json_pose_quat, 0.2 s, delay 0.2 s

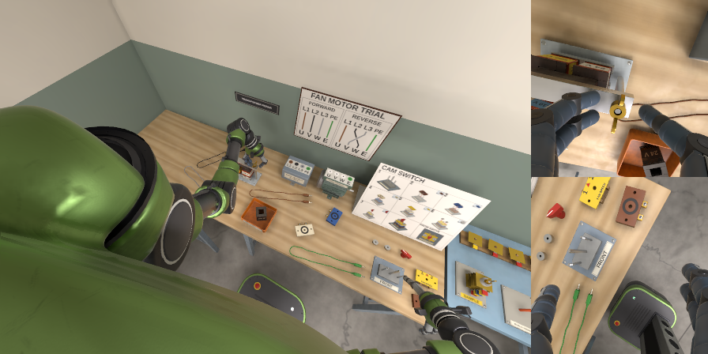R 339 -401 196, 22 -14 -97, -80 -59 -10, 126, tips 0 -75 146, 12 74 147, -12 74 147. L 592 380 149, 0 3 -100, 19 -98 -3, 41, tips 0 30 145, 12 -29 147, -12 -29 146. Camera 93 35 983, 46 26 -85, 50 -87 0
{"right": {"position": [0.339, -0.401, 0.196], "rotation": [0.012, 0.882, -0.453, 0.131], "gripper": 0.126, "thumb": [0.000, -0.075, 0.146], "index": [0.012, 0.074, 0.147], "middle": [-0.012, 0.074, 0.147]}, "left": {"position": [0.592, 0.380, 0.149], "rotation": [0.014, -0.995, -0.095, -0.001], "gripper": 0.041, "thumb": [0.000, 0.030, 0.145], "index": [0.012, -0.029, 0.147], "middle": [-0.012, -0.029, 0.146]}}

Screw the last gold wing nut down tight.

{"right": {"rotation": [0.011, 0.882, -0.453, 0.131]}, "left": {"position": [0.574, 0.394, 0.155], "rotation": [0.004, -0.995, -0.097, 0.000], "gripper": 0.042, "index": [0.012, -0.028, 0.147]}}
